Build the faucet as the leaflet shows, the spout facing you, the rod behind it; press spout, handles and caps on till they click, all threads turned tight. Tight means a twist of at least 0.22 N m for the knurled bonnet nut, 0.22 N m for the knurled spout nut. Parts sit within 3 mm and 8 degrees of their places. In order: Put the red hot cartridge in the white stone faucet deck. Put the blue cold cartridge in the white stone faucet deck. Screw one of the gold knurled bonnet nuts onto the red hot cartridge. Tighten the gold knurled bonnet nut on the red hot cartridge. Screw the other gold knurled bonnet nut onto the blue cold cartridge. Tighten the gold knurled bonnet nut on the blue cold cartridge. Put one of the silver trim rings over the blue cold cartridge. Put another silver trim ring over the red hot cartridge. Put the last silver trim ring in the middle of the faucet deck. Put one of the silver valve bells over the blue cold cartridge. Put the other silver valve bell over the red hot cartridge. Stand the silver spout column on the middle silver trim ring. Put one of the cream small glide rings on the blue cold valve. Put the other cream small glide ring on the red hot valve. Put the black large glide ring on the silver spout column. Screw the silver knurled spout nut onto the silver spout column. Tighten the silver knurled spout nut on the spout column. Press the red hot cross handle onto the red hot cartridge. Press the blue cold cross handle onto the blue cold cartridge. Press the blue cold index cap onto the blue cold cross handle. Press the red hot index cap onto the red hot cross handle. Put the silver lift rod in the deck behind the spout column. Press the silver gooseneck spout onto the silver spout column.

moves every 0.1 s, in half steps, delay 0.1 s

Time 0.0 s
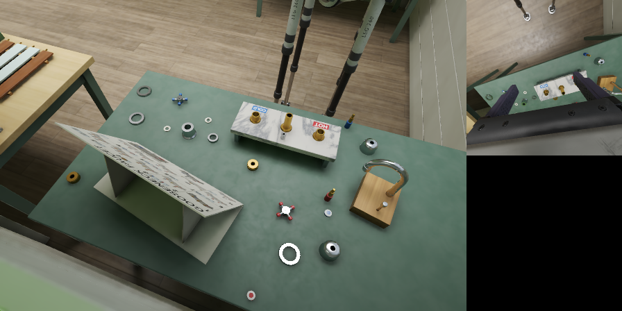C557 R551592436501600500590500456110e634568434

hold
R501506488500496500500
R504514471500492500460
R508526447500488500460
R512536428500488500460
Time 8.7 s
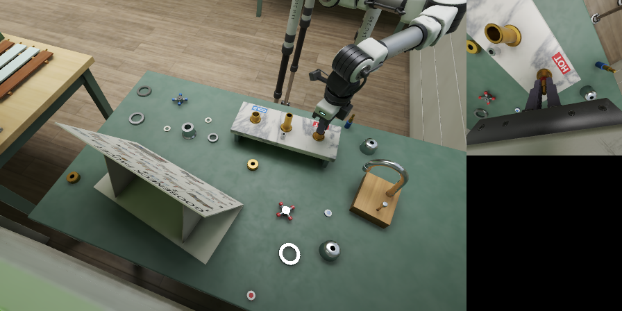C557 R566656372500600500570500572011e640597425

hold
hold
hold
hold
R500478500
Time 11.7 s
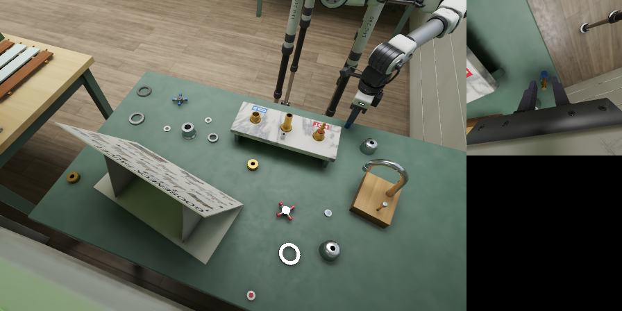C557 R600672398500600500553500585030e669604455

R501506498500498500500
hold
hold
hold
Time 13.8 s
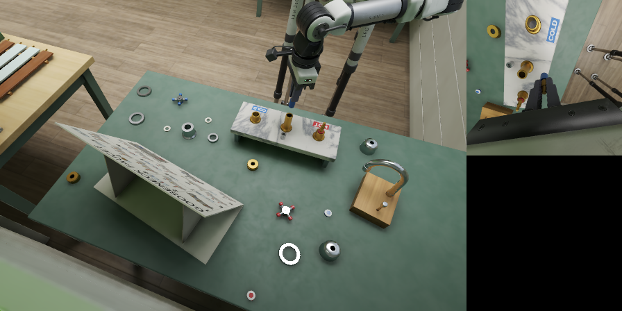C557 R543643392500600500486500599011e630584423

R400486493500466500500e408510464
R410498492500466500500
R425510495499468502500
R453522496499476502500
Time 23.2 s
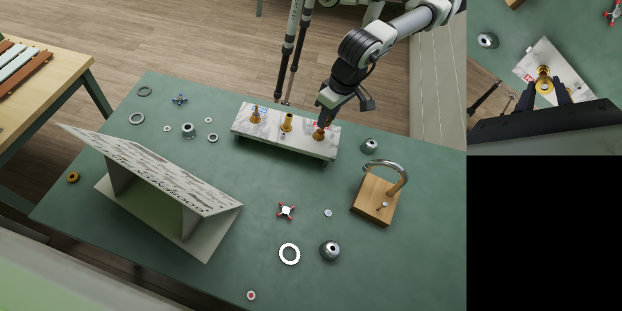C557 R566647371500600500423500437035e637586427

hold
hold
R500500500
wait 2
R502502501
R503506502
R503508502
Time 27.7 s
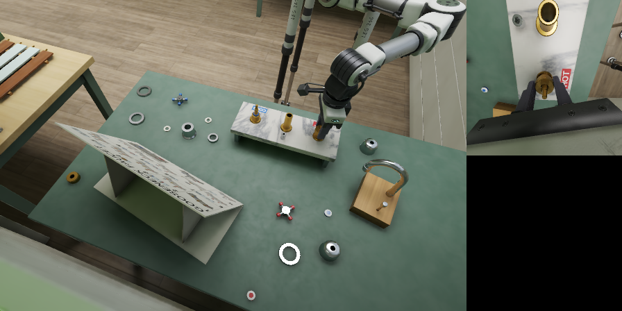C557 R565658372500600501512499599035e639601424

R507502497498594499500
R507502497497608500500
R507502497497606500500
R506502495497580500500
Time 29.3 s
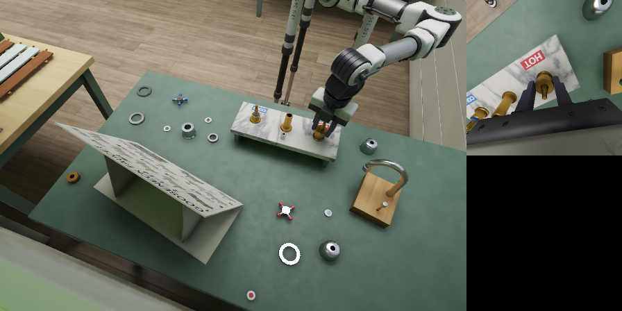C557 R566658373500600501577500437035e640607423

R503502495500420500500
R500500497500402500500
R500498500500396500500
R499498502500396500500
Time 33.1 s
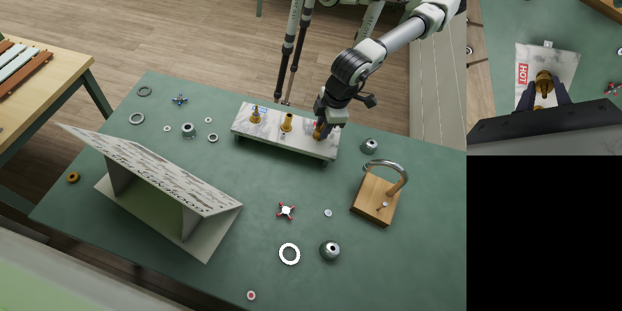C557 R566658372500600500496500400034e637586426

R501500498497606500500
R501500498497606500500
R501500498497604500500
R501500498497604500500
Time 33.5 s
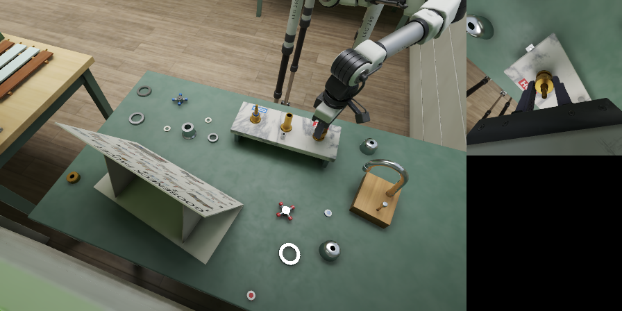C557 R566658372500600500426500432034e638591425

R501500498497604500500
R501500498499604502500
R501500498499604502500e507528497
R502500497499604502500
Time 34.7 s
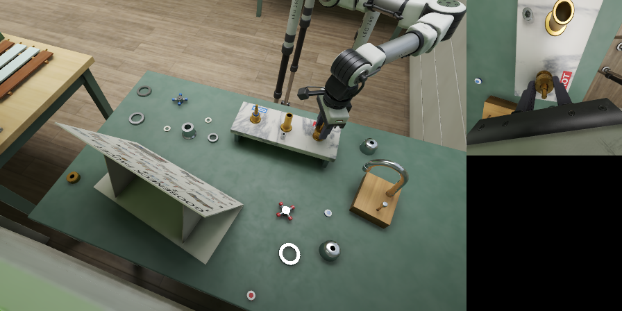C557 R566659372500600501504499600034e640602424

R505500496498604499500
R505500496498604499500
R505500496497604500500
R505500496497604500500
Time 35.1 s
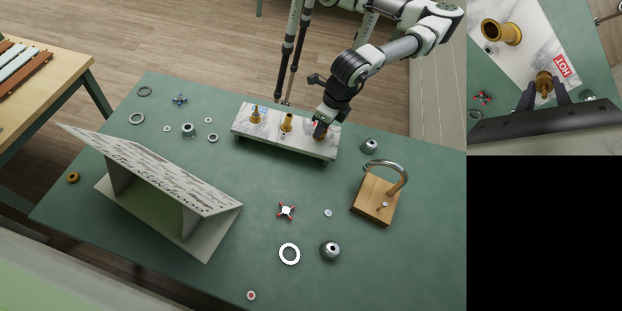C557 R566659372500600501573499568034e640604423

R505500496497604500500
R505500496497604500500
R505500496497604500500
R505500496497604500500
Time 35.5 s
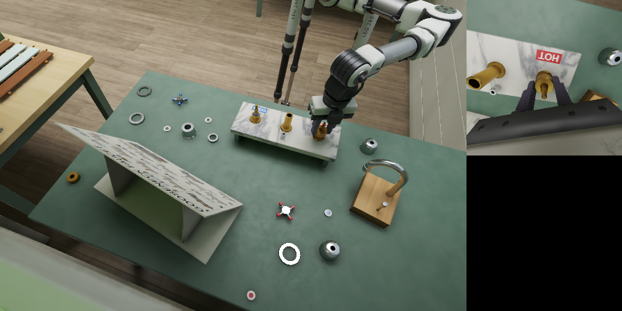C557 R566659372501600501600499496034e640606423

R505500496497596500510e504516501
R505500496499558502500
R505500496499512502500
R505500496500460500500
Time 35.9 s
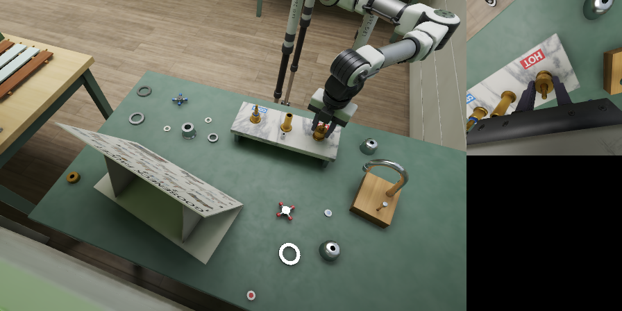C557 R566659372500600500578500437034e640608423

R501500498500420500500
R497500500500400500500
R499498502500396500500
R500500500500396500500
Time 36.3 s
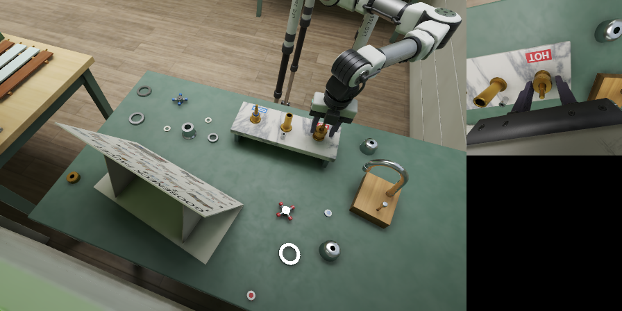C557 R566659372501600500598499481044e640607423

R500500500502396501500
R500500500502396501500
R500500500500396500500
R500500500500396500500
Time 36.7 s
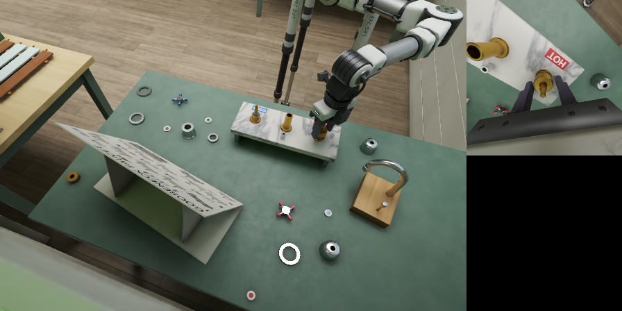C557 R566659372500600501583499556044e640605423

R499500502500396500500
R500500500500396500500
R500500500500396500500
R500500500500396500500
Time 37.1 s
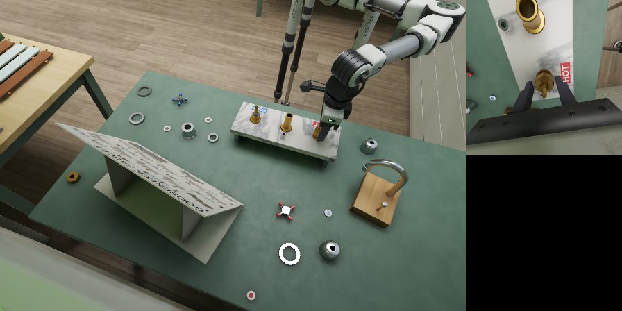C557 R566659372500600500519500598044e640602424

R500500500500396500500
R498500499500396503500
R500500500500396503500
R500500500500396500500
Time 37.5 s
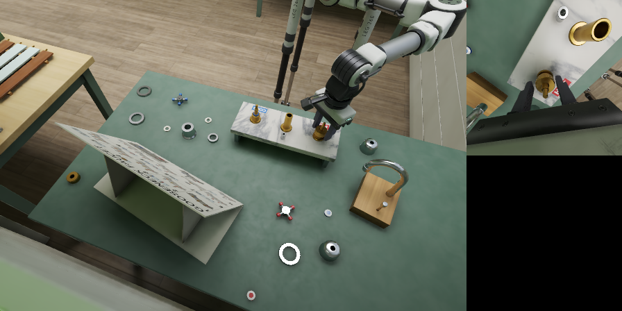C557 R566659372500600500445500583044e640600424

R500500500501396498500
R500498500500396500500
R500498500500396500500
R500500500502396501500
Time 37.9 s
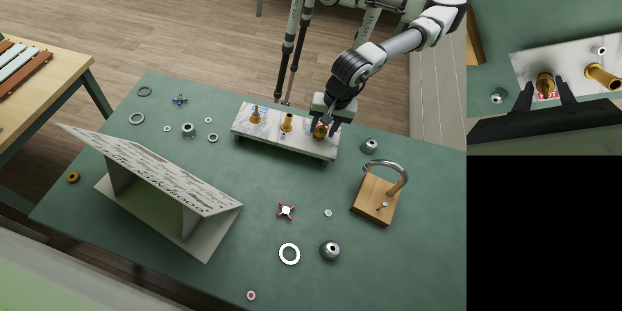C557 R566659372500600500402500520044e640596425

R498500499502396501500
R500500500500396500500
R500500500500398500500
R499500502500398500500e495488504
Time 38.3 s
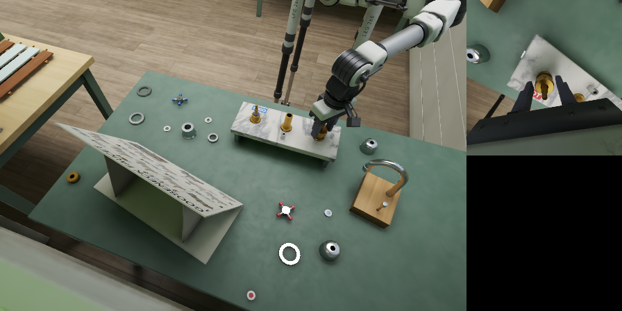C557 R566659372500600500417500445044e639592425

R499500502500396500500
R500500500502396501500
R500498500502402501460
R498500499500436500460
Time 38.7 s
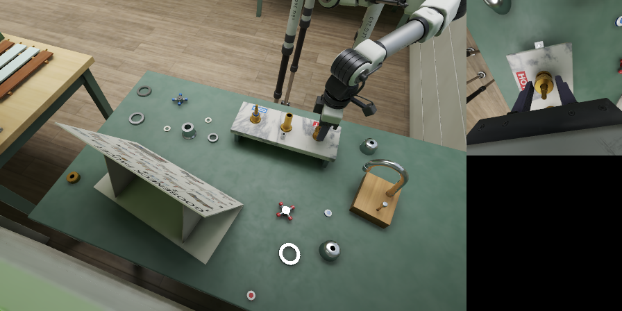C557 R566659372500600500479500402044e638588426

R500500500500474500460
R500500500500494500461
hold
hold
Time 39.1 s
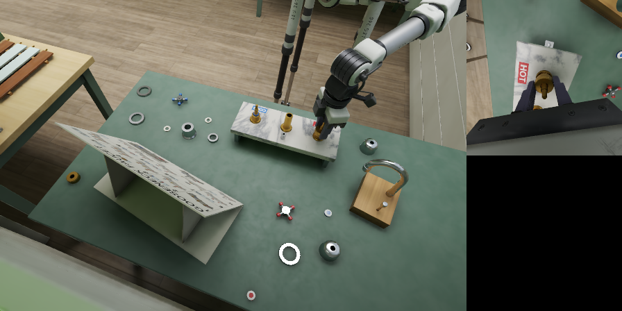C557 R566659372500600500509500400035e637586427

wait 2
R501500498500544500500
R501500498500588500500
R502500497498604499500
R502500497498606499500
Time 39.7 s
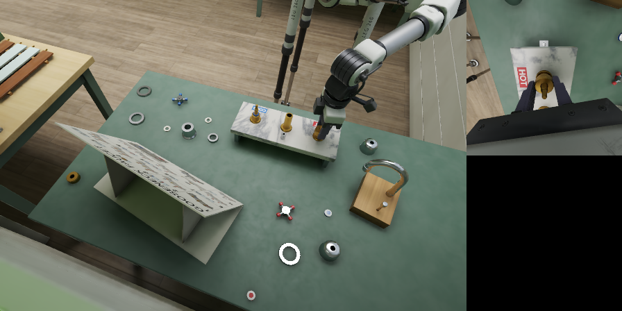C557 R566659372500600500478500403035e638588426

R502500497498606499500
R502500497497606500500
R502500497497606500500
R502500497497606500500
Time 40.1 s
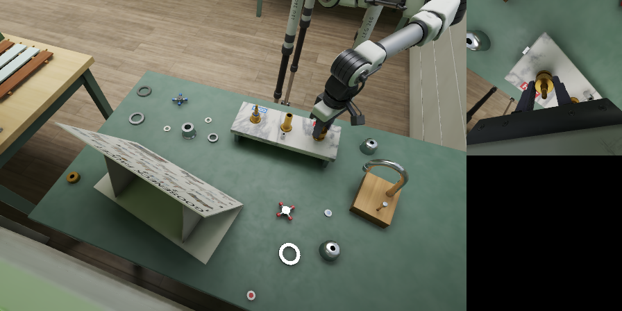C557 R566659372500600501415500447035e639592425

R502500497497604500500
R502500497497604500500
R502500497499606502500e507526497
R502500497499606502500
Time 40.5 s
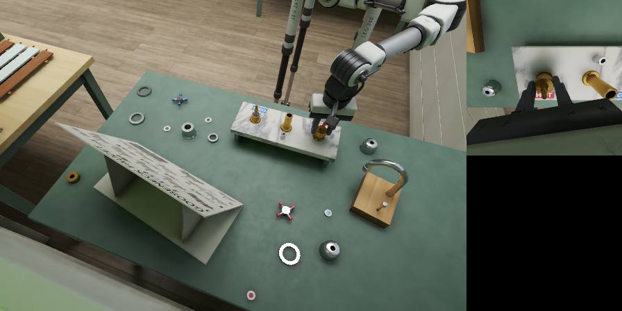C557 R566659372500600500402500522035e639596425

R502500497499606502500
R502500497499606502500
R504500498499606502500
R504500498499606502500
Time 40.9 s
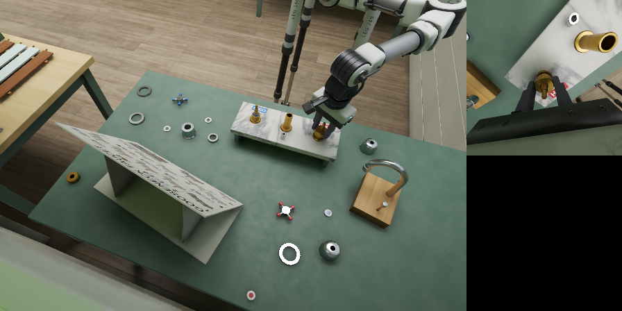C557 R566659372500600500447500585035e640600424

R504500498500606500500
R504500498498606499500
R504500498498606499500
R504500498498606499500
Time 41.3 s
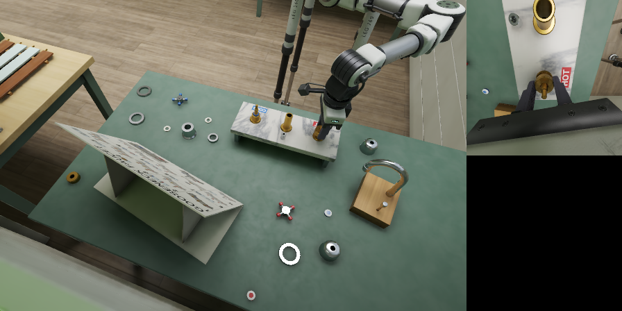C557 R566659372500600501523499597035e640603424

R504500498498604499500
R504500498497604500500
R505500496497606500500
R505500496497606500500
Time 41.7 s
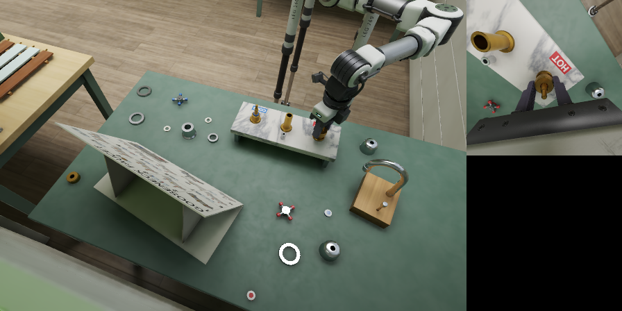C557 R566659372500600501585499553035e640605423

R504500498497606500500
R504500498497606500500
R504500498497606500500
R504500498497598500510
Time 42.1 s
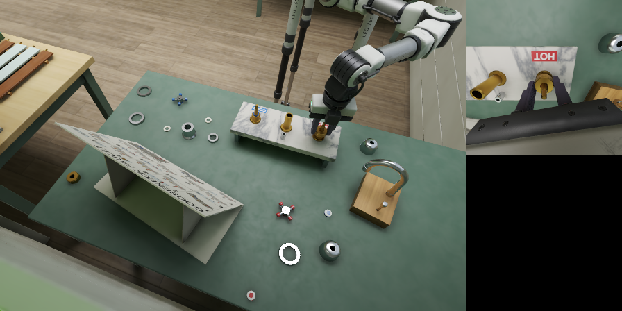C557 R566659372500600501597500478035e640606423

R505500496497560500500e500510500
R505500496500512500500
R504500498500460500500
R499498502500422500500
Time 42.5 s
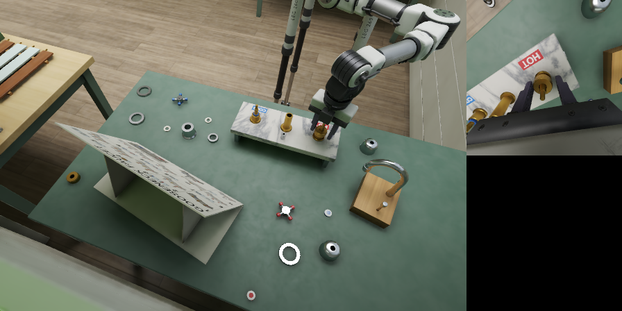C557 R566659372500600500579500439045e640608423

R499500502500402500500
R500500500500398500500
R500500500500396500500
R500500500502396501500e500496500
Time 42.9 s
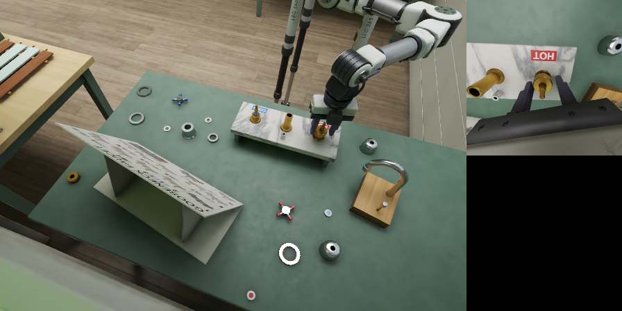C557 R566659372500600500600500500045e640606424

R500500500502396501500
R500500500500396500500
R500500500500396500500
R498500499500396500500e500496500
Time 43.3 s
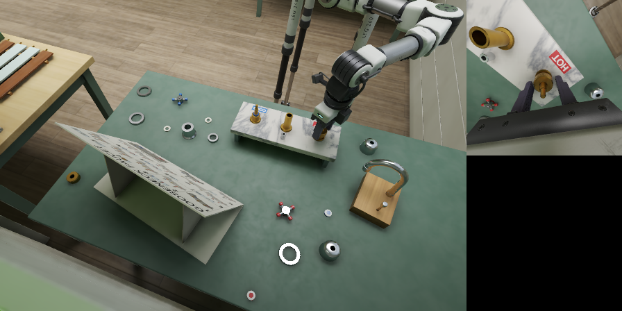C557 R566659372500600500571500571045e640604424

R500500500502396501500
R499500502502396501500
R500500500500396500500
R500500500500396500500
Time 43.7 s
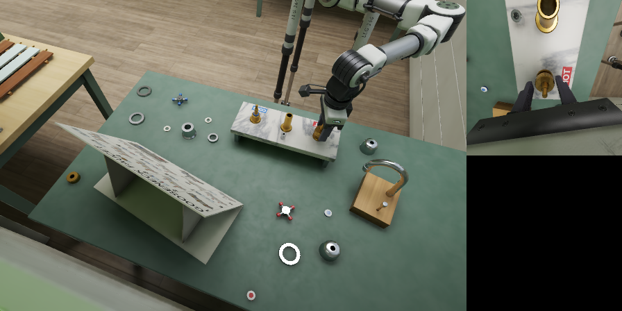C557 R566659372500600501500499600045e640602424

R500500500500396500500
R500500500500396500500
R500500500500396500500
R500500500502396501500
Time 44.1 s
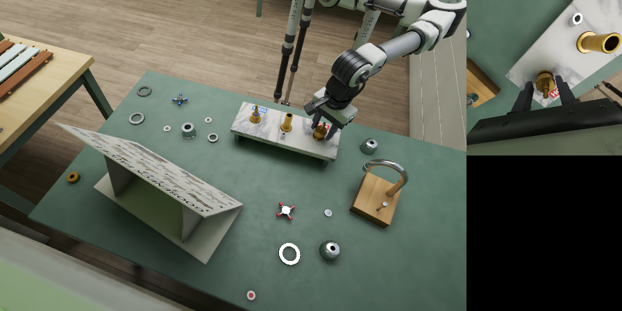C557 R566659372500600500429500571045e640599424

R500500500502396501500
R500500500500396500500e499490502
R498500499500396500500
R498500499500396500500
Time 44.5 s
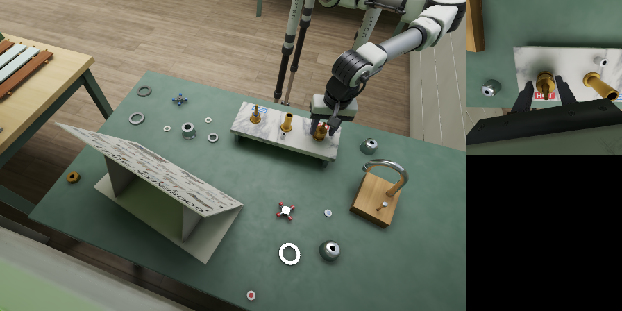C557 R566659372500600500400500500045e640596425

R500498500500396500500
R499500502500398500500
R500500500502396501500
R500500500502396501500
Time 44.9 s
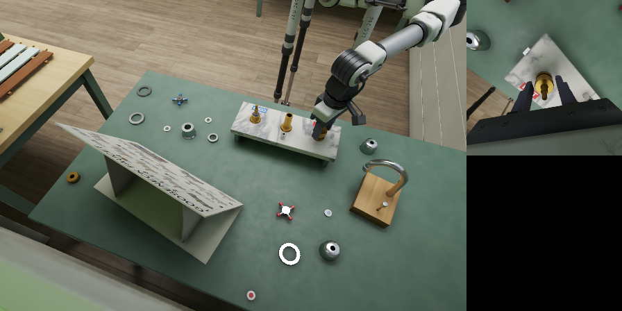C557 R566659372500600499428500430045e639592425

R500500500500396500500
R499500502500404500460e494484501
R500500500500438500460
R500500500500474500460
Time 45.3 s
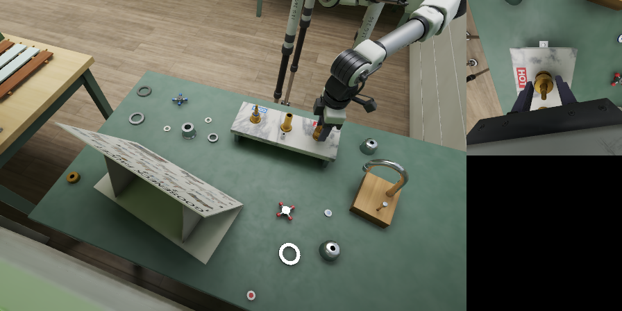C557 R566659372500600499497499400045e638588426

R500500500500492500500
R500500500500498500462
hold
hold
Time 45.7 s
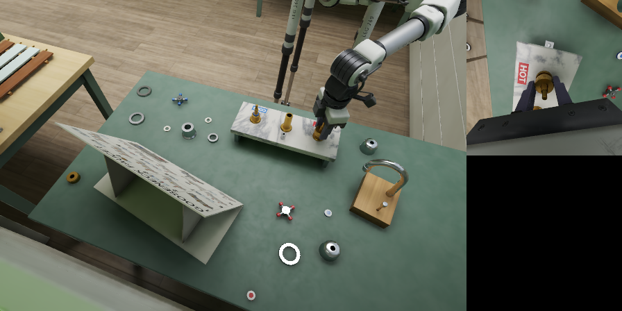C557 R566659372500600500509500400035e638587426

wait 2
R500500497500544500500
R500500497500588500500
R500500497500604500500
R500500497500606500500
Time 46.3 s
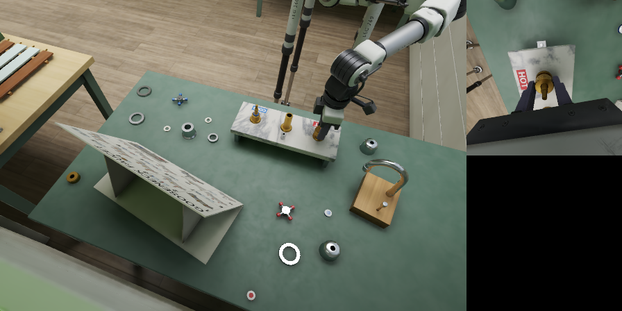C557 R566659372500600500469500405035e638589426

R501500498500608500500
R501500498498608499500
R501500498497606500500
R501500498499604502500
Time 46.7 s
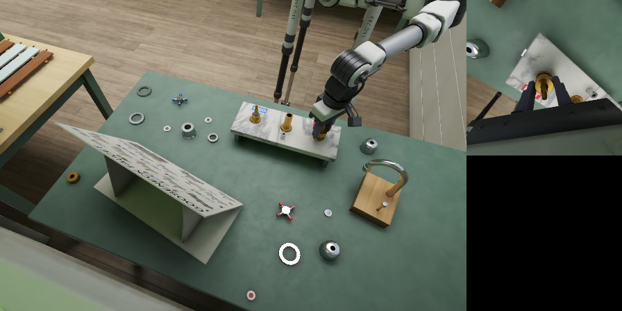C557 R566659372500600500410500456035e639593425

R501500498499604502500
R501500498499604502500
R501500498499604502500e506522499
R503500500499604502500
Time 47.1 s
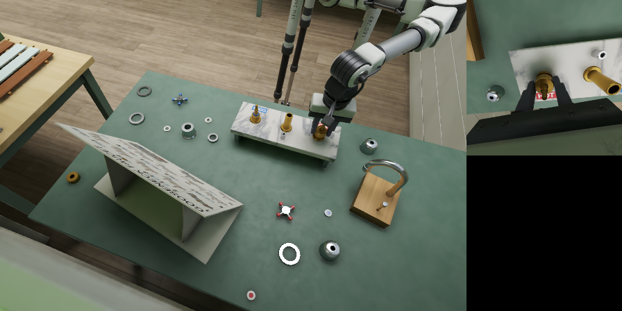C557 R566659372500600501405500532035e639597425

R504500498499604502500
R504500498499604502500
R504500498498604499500
R504500498498600499500
